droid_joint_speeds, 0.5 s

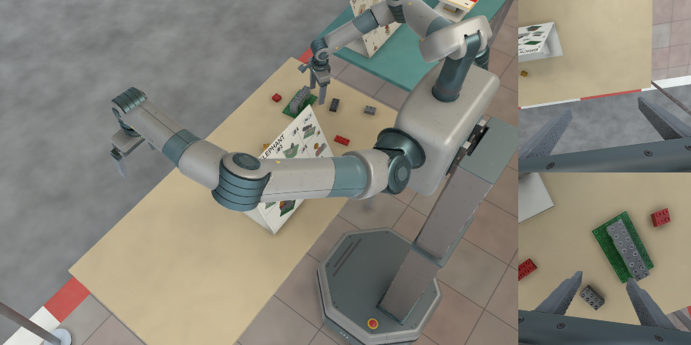R joints 74 40 -109 85 -102 60 -8, 616 -291 93, 0 0 -100, 85 -53 0, 86. L joints -34 127 28 77 120 -74 6, 645 567 576, 21 0 -98, 0 100 0, 128. Torso joints 917. Base. Camera -126 924 1658, 37 -40 -84, -78 -63 -4

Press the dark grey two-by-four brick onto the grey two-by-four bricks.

[-0.11, 0.23, -0.01, 0.19, -0.17, -0.09, 0.97, 0.33, 0.00, 0.00, 0.00, 0.00, 0.00, 0.00, 0.00, 0.00, 0.000, 0.000, 0.000, 0.000]
